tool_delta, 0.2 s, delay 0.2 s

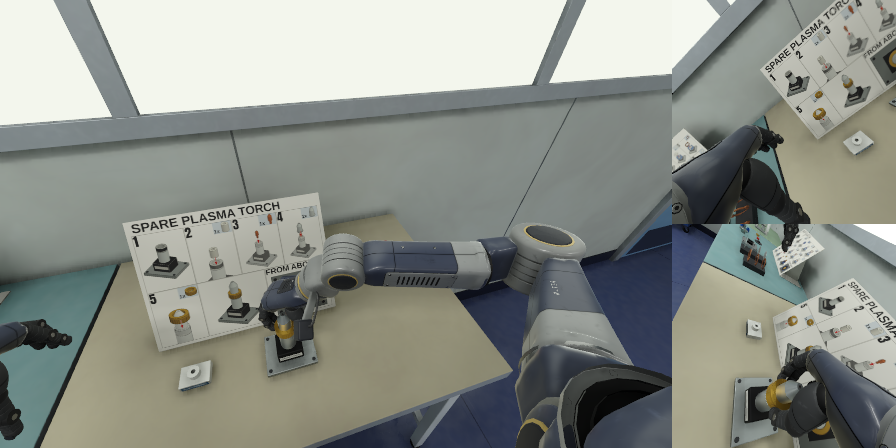R -103 508 298, 0 100 0, -96 0 28, 36, tips 15 22 124, 24 73 126, 6 72 125, -10 41 57, -22 41 52. L -414 404 156, 0 100 0, 27 0 -96, 96, tips 15 12 123, 21 -106 124, 4 -106 125, -13 -107 122, -28 -104 102. Base. Camera 616, 0 63 78, 100 0 0

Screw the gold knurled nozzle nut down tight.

R500500501500500582485t502515497i499492499m500492498r500500500l500500500 L500500500500500500500 B500500500
